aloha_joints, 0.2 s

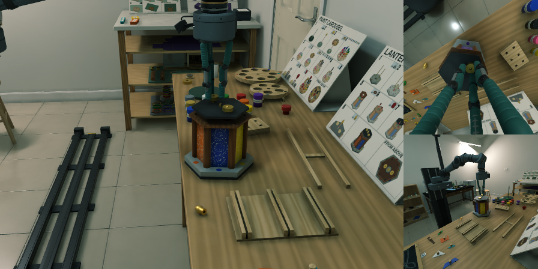R joints -26 11 63 40 -28 92 -25, 693 199 1014, 1 -1 -100, -22 98 -1, 25. Torso joints 849. Base. Camera 569 -766 1360, 9 90 -43, 100 -10 0
[-0.456, 0.191, 1.095, 0.699, -0.486, 1.601, -0.430, 0.19, 0.849, 0.000, 0.000, 0.000]

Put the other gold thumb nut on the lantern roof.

[-0.558, 0.324, 1.104, 0.679, -0.488, 1.606, 0.008, 0.14, 0.849, 0.000, 0.000, 0.000]
